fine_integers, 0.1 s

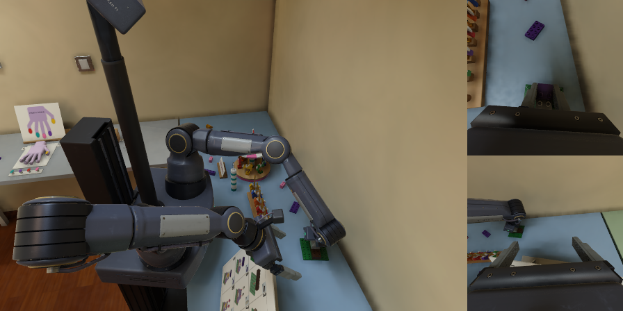R 414 -217 338, 68 18 -71, 25 -97 0, 110. L 564 73 49, -3 57 -82, 100 6 0, 31. Base. Camera 321 -659 987, -7 79 -61, 100 9 -1
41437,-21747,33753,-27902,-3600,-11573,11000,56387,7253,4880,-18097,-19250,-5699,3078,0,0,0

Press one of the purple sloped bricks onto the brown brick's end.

41448,-21746,33750,-27905,-3602,-11572,11000,56449,7261,4677,-18104,-19249,-5701,34,-20,17,0
